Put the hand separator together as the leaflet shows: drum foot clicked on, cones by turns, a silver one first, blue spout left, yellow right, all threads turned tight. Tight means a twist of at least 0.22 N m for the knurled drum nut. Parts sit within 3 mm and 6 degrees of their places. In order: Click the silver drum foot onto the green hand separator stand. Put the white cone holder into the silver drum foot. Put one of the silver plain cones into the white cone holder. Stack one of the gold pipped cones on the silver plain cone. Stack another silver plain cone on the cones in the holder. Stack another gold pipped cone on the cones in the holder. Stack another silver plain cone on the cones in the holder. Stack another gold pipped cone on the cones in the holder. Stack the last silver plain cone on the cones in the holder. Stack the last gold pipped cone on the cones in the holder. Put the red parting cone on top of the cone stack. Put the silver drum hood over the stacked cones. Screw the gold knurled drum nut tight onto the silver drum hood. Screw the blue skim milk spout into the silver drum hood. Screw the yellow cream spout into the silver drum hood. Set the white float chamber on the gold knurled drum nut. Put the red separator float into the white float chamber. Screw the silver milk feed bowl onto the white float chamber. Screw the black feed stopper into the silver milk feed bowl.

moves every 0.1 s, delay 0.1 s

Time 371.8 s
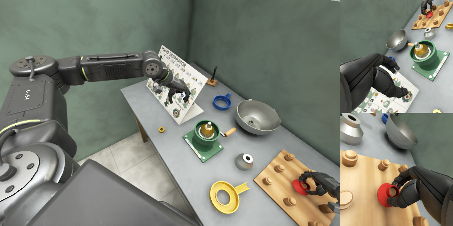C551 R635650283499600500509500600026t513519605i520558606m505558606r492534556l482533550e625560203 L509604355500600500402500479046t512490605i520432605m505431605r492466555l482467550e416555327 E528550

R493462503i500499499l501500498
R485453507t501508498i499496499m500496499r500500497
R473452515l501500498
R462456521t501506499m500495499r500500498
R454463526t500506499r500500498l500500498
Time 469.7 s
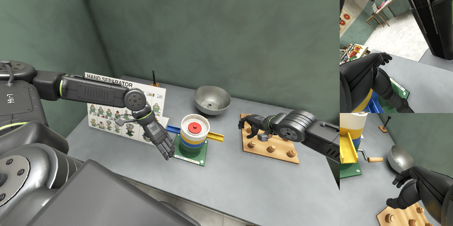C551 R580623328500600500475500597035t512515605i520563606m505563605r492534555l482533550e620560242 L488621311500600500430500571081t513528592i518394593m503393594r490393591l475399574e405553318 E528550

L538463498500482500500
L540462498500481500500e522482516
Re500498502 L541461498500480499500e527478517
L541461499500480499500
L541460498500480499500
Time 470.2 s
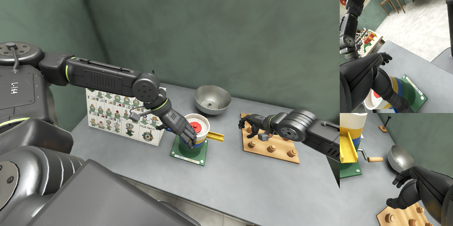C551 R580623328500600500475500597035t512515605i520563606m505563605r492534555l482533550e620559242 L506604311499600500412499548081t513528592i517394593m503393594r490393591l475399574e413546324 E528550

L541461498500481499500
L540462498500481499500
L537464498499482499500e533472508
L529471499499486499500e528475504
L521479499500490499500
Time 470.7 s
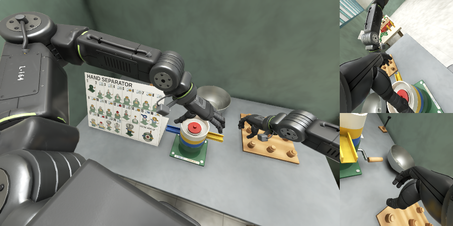C551 R580623328500600500475500597035t512515605i520563606m505563605r492534555l482533550e620559242 L523588311500600500402500521081t513528592i518394593m503393594r490393591l475399574e427534330 E528550

L511489499
L504495499500497500500
L500499499500499500500
hold
hold
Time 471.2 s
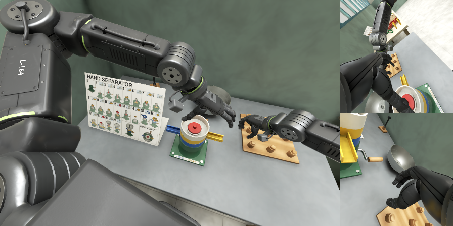C551 R580623328500600500475500597035t512515605i520563606m505563605r492534555l482533550e620559242 L528584311500600500401500514081t513528592i518394593m503393594r490393591l475399574e433529331 E528550

hold
hold
hold
L498500499
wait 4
B502503501
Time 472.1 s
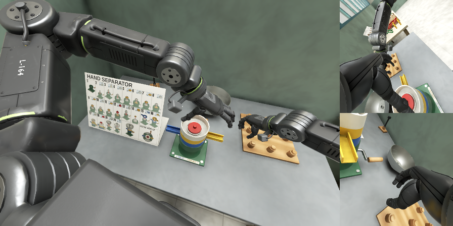C551 R580623328500600500475500597035t512515605i520563606m505563605r492534555l482533550e620559242 L527584311500600500401500514081t513528592i518394593m503393594r490393591l475399574e432529331 E528550

B506510505
B512521510
R497500503500500499500 B519531515
B524540519
B528548523
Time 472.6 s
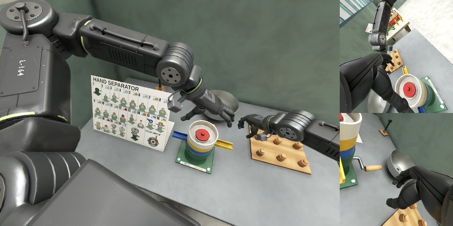C550 R579623329500600500475500597035t512515605i520563606m505563605r492534555l482533550e620559241 L527584312500600500401500514081t513528592i518394593m503393594r490393591l475399574e433530330 E528550

B530553525
B532555526
B532554526
R499499498 B530552525
B527547522
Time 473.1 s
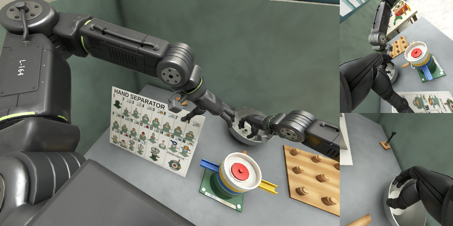C551 R580624328500600500475500597035t512515605i520563606m505563605r492534555l482533550e622559238 L527584311500600500401500514081t513528592i518394593m503393594r490393591l475399574e435529328 E528550

B523540519
B518531515
B512520510
B506509505
hold
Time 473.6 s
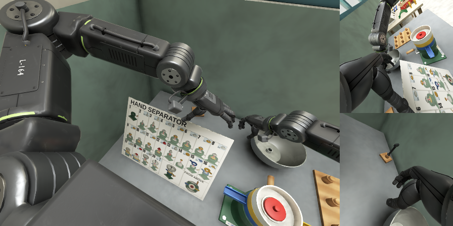C551 R580623327500600500476501597035t512515605i520563606m505563605r492534555l482533550e621559239 L528584310500600499401500514081t513528592i517394593m503393594r490393591l475399574e434529329 E528550

hold
hold
hold
hold
hold
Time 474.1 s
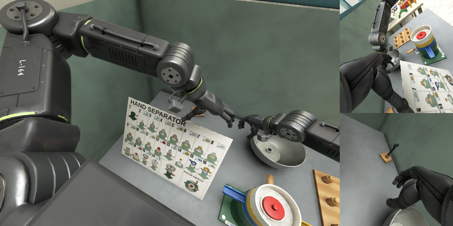C551 R580624328500600500476500597035t512515605i520563606m505563605r492534555l482533550e620559242 L527584311500600500401500514081t513528592i518394593m503393594r490393591l475399574e432529331 E528550

hold
hold
E496500
E478501
E450503
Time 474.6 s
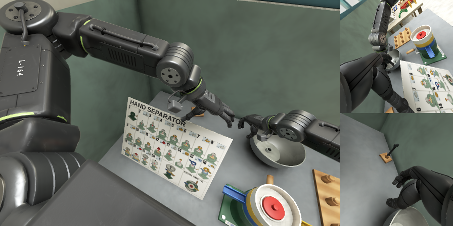C551 R579623329500600500475500597035t512515605i520563606m505563605r492534555l482533550e620559243 L527584311500600500401500513081t513528592i518394593m503393594r490393591l475399574e431529330 E527550

E416506
E387508
E365509
E353510
E353509
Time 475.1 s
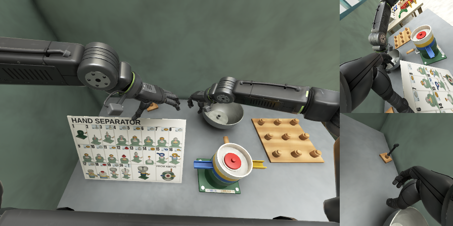C553 R520623356500600500430500571035t512515605i520563606m505563605r492534555l482533550e598558302 L484583314500600500408500462081t513528592i518394593m503393594r490393591l475399574e392529283 E497552

E364509
E386507
E416506
hold
hold
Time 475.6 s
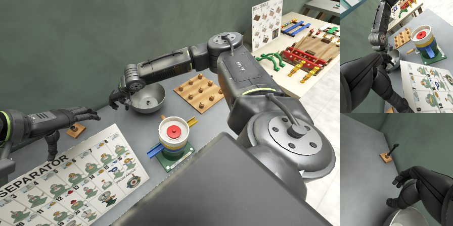C555 R443622343500600500401500515035t512515605i520563606m505563605r492534555l482533550e538558347 L439583288500600500449500414081t513528592i518394593m503393594r490393591l475399574e384528208 E460555

hold
hold
hold
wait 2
R505502509
R510505520
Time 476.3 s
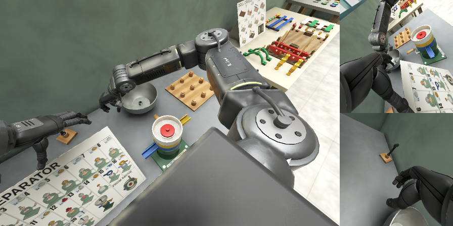C555 R438622341500600500401500510035t512515605i520563606m505563605r492534555l482533550e533558349 L437582286500600500453500412081t513528592i518394593m503393594r490393591l475399574e386528203 E458555

R517510535
R523513546500501500500
R526515553
R527515555
R526515554
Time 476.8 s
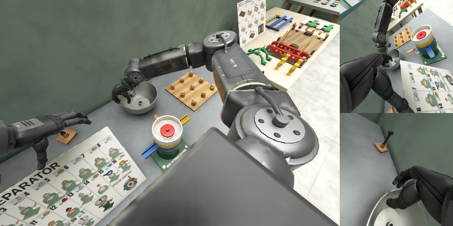C555 R446628359500600499401500511035t512515605i520563606m505563605r492534555l482533550e539559349 L437582286500600500453500412081t513528592i518394593m503393594r490393591l475399574e385528203 E458555

R525514552501501501500
R521512542e501509499
R516508530
R509504516
hold
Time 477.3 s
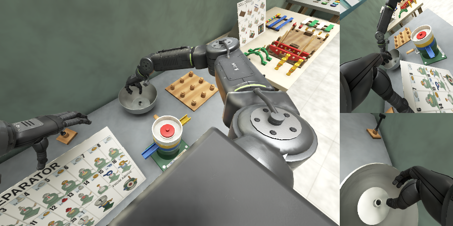C555 R456633379499600500401499511035t512515605i520563606m505563605r492534555l482533550e542563348 L437583286500600500453500412081t513528592i518394593m503393594r490393591l475399574e385528203 E458555

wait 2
R500499499
hold
R501500499
R504502498
R505507498
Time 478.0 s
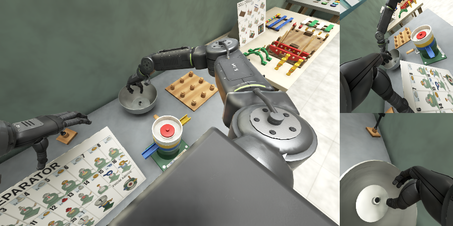C555 R456634380499600500401499512035t512515605i520563606m505563605r492534555l482533550e542564348 L437583286500600500453500412081t513528592i518394593m503393594r490393591l475399574e385528203 E458555

R504515499
R502524499
R500531499
R500535499
R500536499
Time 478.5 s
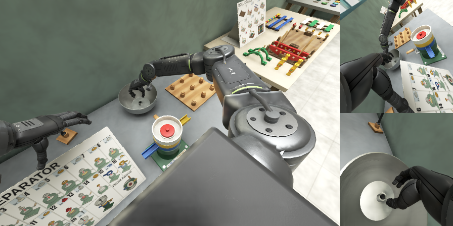C555 R457643380499600500401499511035t512515605i520563606m505563605r492534555l482533550e541568347 L437583286500600500453500412081t513528592i518394593m503393594r490393591l475399574e385528203 E458555

R500533499
R501529499
R501520499
R501511498
hold
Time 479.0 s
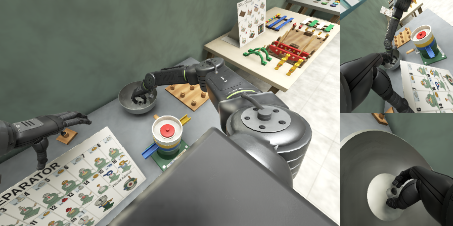C555 R457657380500600500401500511035t512515605i520563606m505563605r492534555l482533550e537577344 L437583286500600500453500412081t513528592i518394593m503393594r490393591l475399574e385528203 E458555

hold
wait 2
Lt500498502i501502502m501501501r500502501
Lt500494505i501508506m501505504r499521507l500505505
Lt501488509i502511509m502511508r500555500l502531514
Lt501486509i502513509m502515510r501567477l505560502
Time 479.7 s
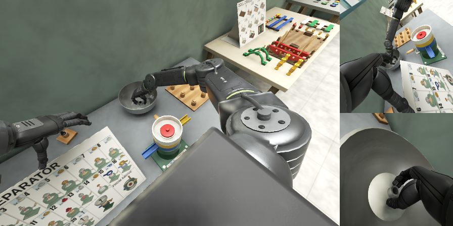C555 R457657379499600500401499512035t512515605i520563606m505563605r492534555l482533550e536578344 L437583286500600500453500412081t513524595i518398596m504396596r489404595l476401577e385528203 E458555

Lt500488506i501511506m501513507r502552462l506562475
Lr502523467l505538462
R500499499
Lm500501501l500501489
Lr500500495l500500497
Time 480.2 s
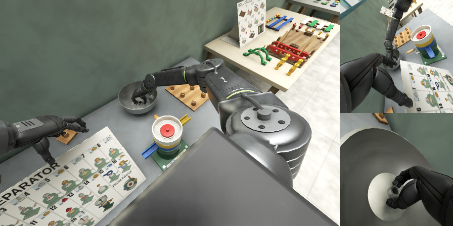C555 R457657380499600500401499512035t512515605i520563606m505563605r492534555l482533550e536578344 L437583286500600500453500412081t513510603i519413605m505410605r492466560l482467552e385528203 E458555

hold
hold
Rt500502500i500498500m500499500 L494500503500496500500t500497501i500501500m500501500r500500499
R501499499500499500500t500508500i500492500m500494500 L487501507500492500500t500487502i500506501m500507500
Rt500512500i500488500m500488500 L479503512500487500500t500483502i501511500m500512500
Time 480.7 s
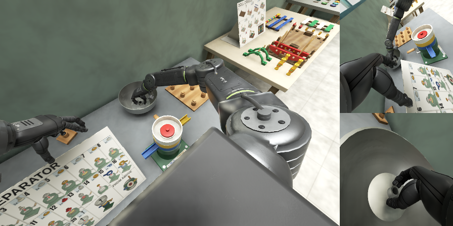C555 R457657380499600500401499511034t512516605i520562606m505563605r492534555l482533550e536578344 L435583286500600500455500411081t513509603i519415606m505411605r491466555l482467551e385528203 E458555

Rt500508500i500494500m500489500 L472504516500483500500t500486501m500512500
Rt500505500i500494500m500495500 L468505519500480500500t500496500m500512500
Rt501504499i500496499 L466506520501479501500t500497500i500499499m500505500
Rt501511497i499493498m500497498r500500499l500500499 L465507520501478501500i500503500m500505500e501499509
Rt502518494i499491497m500493497r500500497l500500498 L465508520501478501500t500493500i499502500m500500499l501500499e501498510
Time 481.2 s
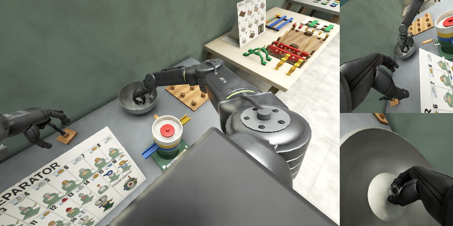C555 R457657380500600500401500511018t512523605i520554606m505554606r492534555l482533550e536578344 L422585294500600500482500402057t513495605i520424605m505426605r491466555l482467551e385529205 E458555

Rt502520493i499490496m500492496 L465508521501478501500t500499500i500502500m500502500
R500497498t502520493i499489496l501500498 L466508521500479501500t500499500i500501500m500502500
R500490498500499500500m500491497r500500498l501500498 L466509520500478500500t500502500i500502500m500501501
R500479498500497500500r500500498e503486505 L466510519501478500500
R501466498500492500500r500500498l500500498 L466511519501478501500i500501500
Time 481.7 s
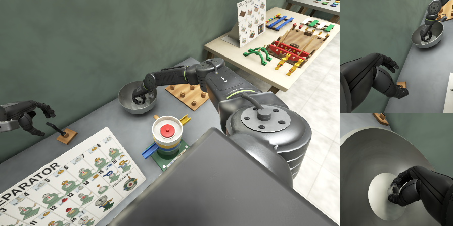C555 R458656379500600500401500510016t512525605i521553605m506554605r492534552l483533547e537578344 L406589304501600499515499401051t513492605i520428605m505429606r492466555l482467550e386529210 E458555

R502454496500487500500 L467512519501479501500
R504445493500483500500t503518494m499490496r500500498l500500498 L467513519501478501500e504504525
R505439489500480500500 L468514519501478501500
R508437484500478500500 L468516519500478501500
R512438479500477500500m499490495r500501498l500501499 L468518518500479501500
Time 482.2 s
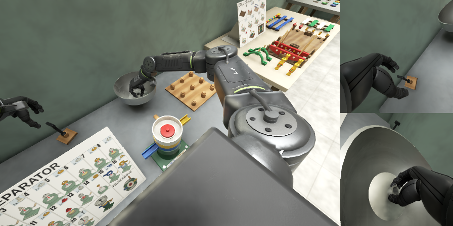C555 R459634377500600500401500487016t512525605i521553605m506554606r492534549l482533544e542568347 L391595313501600500547499412052t513492605i520428605m505428606r492466555l482467550e387531219 E458555

R515441473499477500500e517477502 L469519518501479501500
R518445468499477499500e519477500 L470521517501478501500
R521450462499477499500 L472524516501478501500
R524455458499477500500 L473526515501478501500
R527462454499477500500 L476529514501478501500
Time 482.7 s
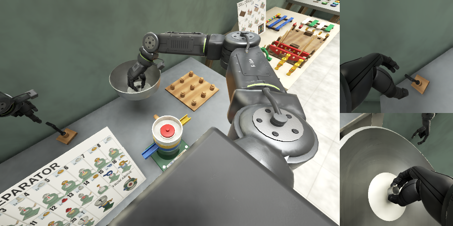C555 R466610364500600501411500454016t513525605i521553605m505554605r492535548l482534544e552558347 L377605321501600500574499432052t513492605i520428605m505428606r492466555l482467550e389537231 E458555

R529467450499477499500r499501499l500501499 L479532512500478501500
R530473447499477499500 L484534509500479501500e516526531
R531478446499477499500 L488535506500481501500e517524527
R532485444499477500500 L493529503501484501500
R532489443499477499500 L497522500501488501500
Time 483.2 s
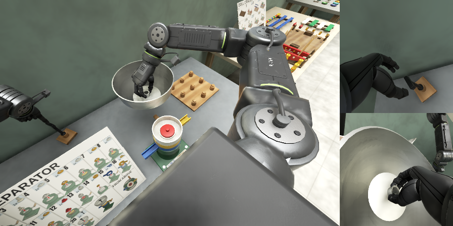C555 R479598342500600501432500426016t513525605i521553605m505554605r491536547l482535543e564554344 L369620326501600499591499459052t513492605i520428605m505428606r492466555l482467550e395548244 E458555

R532494443499477499500 L499512499
R531499444499477499500e515496494
R529504449499480499500
R525507456499482499500
R518508468499486500500
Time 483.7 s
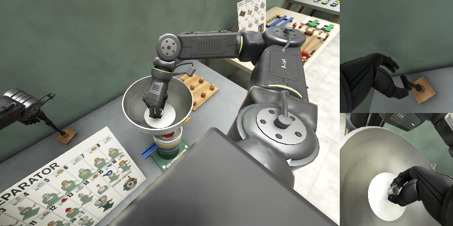C555 R493597318500600501460501408016t513525605i521553605m505554605r491536547l482535543e573552340 L368624327500600500594500466052t513492605i520428605m505428606r492466555l482467550e397552248 E458555

R512509479498490500500
R506506489
R502502494
hold
hold
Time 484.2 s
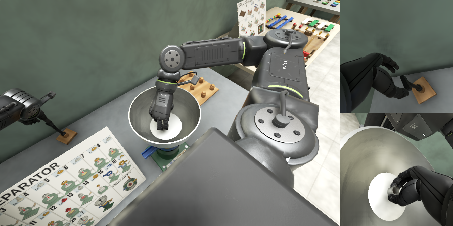C555 R497600311500600499471499404016t513525605i521553605m505554605r491536547l482535543e575553339 L368624327500600500594500466052t513492605i520428605m505428606r492466555l482467550e398552248 E458555

hold
hold
hold
R500499498
R499499498 L499499497
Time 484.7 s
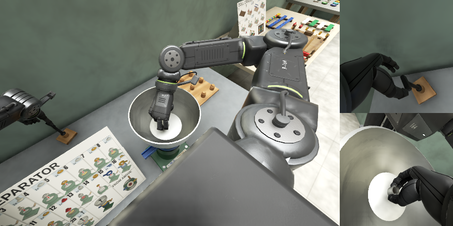C555 R497600311500600499471499404016t513525605i521553605m505554605r491536547l482535543e575553339 L368624327500600500594500466052t513492605i520428605m505428606r492466555l482467550e397552248 E458555

hold
hold
hold
hold
R503500499501500500500 L504501499500501500500
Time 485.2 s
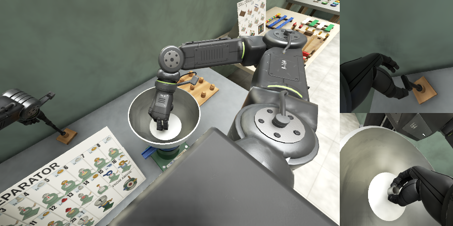C555 R497600311500600499471499404016t513525605i521553605m505554605r491536547l482535543e574553339 L368624327500600500594500466052t513492605i520428605m505428606r492466555l482467550e397552247 E458555

R505502499502500501500 L506504498500502500500
R505506499 L506509498
R503509498 L503513498
R501509498 L501515498500501500500
R500508499 L500514498
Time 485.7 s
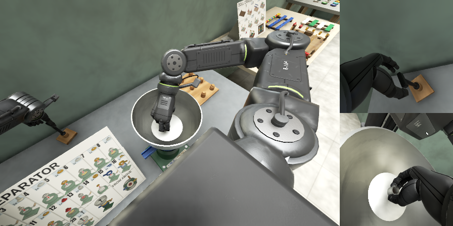C555 R498603311499600501471500404016t513525605i521553605m505554605r491536547l482535543e576553338 L370628327500600500593500464052t513492605i520428605m505428606r492466555l482467550e397553248 E458555

R500505499 L500509498
hold
hold
hold
R500500499500499500500t502514496i498492498m500493498 L500499499500499500500t500499500i500502500m500503500
Rt500505499i499497499m500498499 L500499500t500493500i500508500m500509500
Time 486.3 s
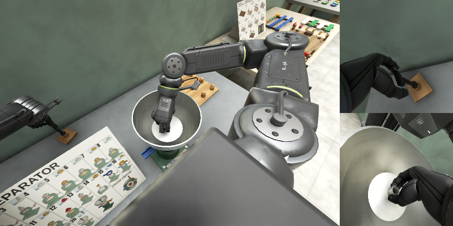C555 R498605311499600501471500404015t513525605i521553605m505553605r491536547l482535543e576554338 L370631327500600500593500464052t513492605i520428605m505428606r492466555l482467550e398556248 E458555

Rt500499500i500501500m500501500 Lt500490500i500512500m500513500
R500498498t500499500i500501500m500501500 L500499499t500490500i500511500m500508500
R500490498t500498500i500502500m500502500 Lt500495500i500506500m500506500
R500478498t500498500i500502500m500502500 Lt500497499i500501499m500503498
R500462499t500495500i500506500m500506500r500499501l500499501 Lt501492498i499502499m500505498r500500498l500500499
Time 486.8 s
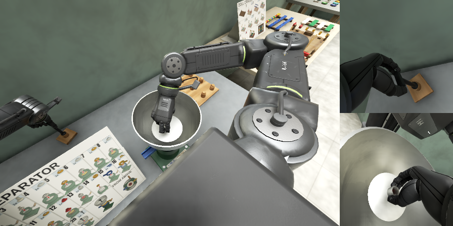C555 R498604311499600501472500404020t513522605i521554605m505555605r491536547l482535543e576554338 L370631327500600500594500465037t513487605i520438606m505438606r492466555l482467550e398556249 E458555

R500450498t500492500i500508500m500508500r500498503l500500502 Lt501490498i499503499l500500498
R500447498t500494500i499507500r500499505l500499503 Lt501489499i499504500m500505499r500500497
R499450501500501500500r500499504l501498505e495482503 L500497499t500490499l501500498e501500501
R494461512500503500500e494477503 L500488499r500500498l501499498e499493500
R488471525500507500500r500500502l500500502e492476503 L501476498501501500500i500505499m500506498r500500498e496483497
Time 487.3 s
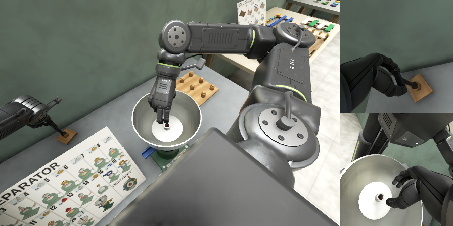C555 R498584311499600501471501404035t513515605i520563605m505564605r491534551l482534546e576549339 L370631327500600500594500465036t513486605i520438606m505438606r492466553l482467548e398556249 E458555

R483482539499510499500l500500501e489477504 L505461498501506500500
R479489548500511499500r500500502l500500501e485480506 L511449497500513500500r500500498l500500498
R478496554500512499500e482483507 L520445496500518500500
R479500556501512500500r500500502l500500501e480489508 L528446494500521500500
R482507557501513500500e480494508 L536449494499522500500r500499498l500500498
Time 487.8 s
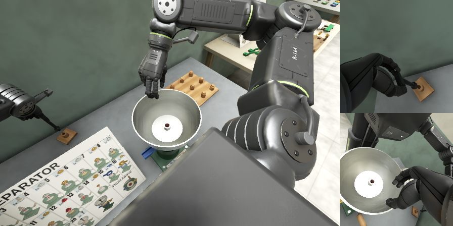C555 R491576329500600500458500409036t513515605i520563605m505564605r491534554l482533549e571540340 L373614327499600500588501453036t513486605i520438605m505438605r492466550l482466545e394544243 E458555

R486514554501513500500l501500501e481499508 L541452493499522499500
R496526544501512500500 L544454493499522499500
R507536531502512500500 L546457493500523499500
R517546515502512500500 L547458493500523499500m500505499r500499499l500499500
R521552502501512500500 L549460492500523499500
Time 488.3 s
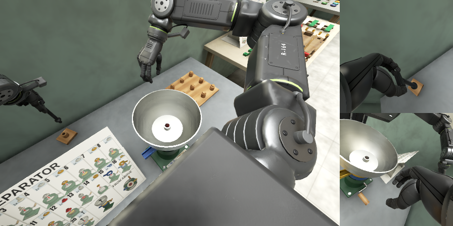C555 R487584351500600499442499419036t513515605i520563605m505564605r491534555l482533550e566540343 L391593324499600500567501426036t513486605i520438605m505439605r492466548l482466543e392531234 E458555

R520555495501512500500 L550461492499522500500
R515553493501511500500 L551463492499522500500
R509544495501509500500 L552465493499523499500e506482497
R504532496500507500500 L552466493500523499500e507483499
R501518498 L553467492500523499500e508484501
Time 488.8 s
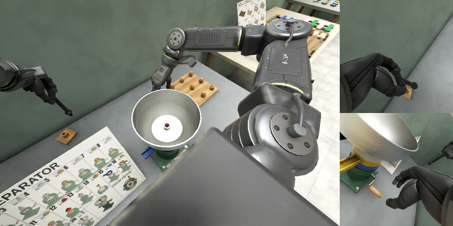C555 R494608351500600500429500430036t513515605i520563605m505564605r491534555l482533550e574548340 L413576322499600500538500408036t513486605i520438605m505438606r492465547l482466543e393522230 E458555

L554468491500522499500
L555469491500523499500
L555470492500523500500
L556472492500523500500
L557473492499522499500
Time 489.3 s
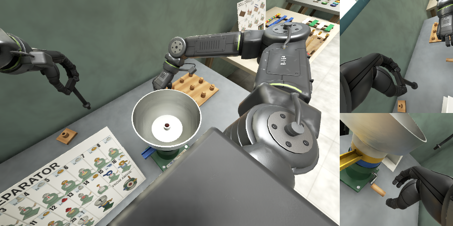C555 R494612351500600500426500433036t513515605i520563605m505564605r491534555l482533550e574549339 L437562319499600501504501400036t513486605i520438605m505438606r492465547l482466543e397516231 E458555

L558475492499522499500e516490517
L558476491500523499500e517490518
L559478491500523499500
L559480491500523499500
L560484491500522499500
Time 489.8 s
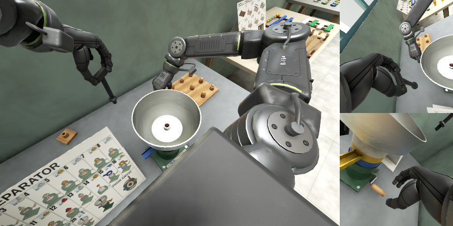C555 R494613351500600500426500433036t513515605i520563605m505564605r491534555l482533550e574549339 L463552316499600500470500405036t513486605i520438605m505438606r492465547l482466543e404511239 E458555

L561489491500522499500
L561497491500522499500
L558506491500522499500e526506529
L546522493500521499500e519514526
R500499498e499497501 L532537494500519499500e510522523
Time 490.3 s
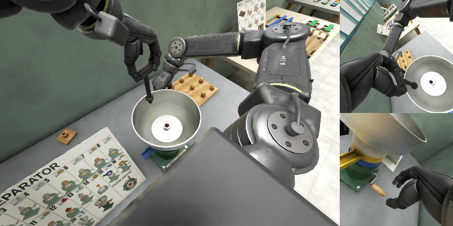C555 R494613351500600500426500433036t513515605i520563605m505564605r491534555l482533550e574549339 L490548312499600500439499421036t513486605i520438605m505438606r492465547l482466543e415511251 E458555

L517550496500512499500e502526518
L506555497e498524513
L501547497t502490499i499505499r499499499
L501534497
L501519498
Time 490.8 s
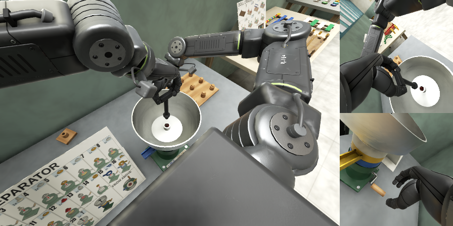C555 R494612351500600500426500433036t513515605i520563605m505564605r491534555l482533550e574549339 L498568311500600500427500432036t513486605i520438605m505438606r492465547l482466543e416520258 E458555

hold
hold
hold
Lt500490498l500499500
L499500498500501500500
L498501497501502499500
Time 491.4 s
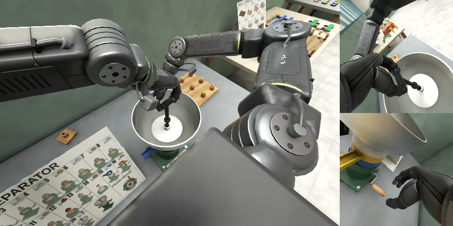C555 R494612351500600500426500433036t513515605i520563605m505564605r491534555l482533550e574549339 L499573311500600500427500432036t514487605i520438605m505439606r491464547l482465543e416522259 E458555

L496502496501503498500
L496503496
L497503497
hold
hold
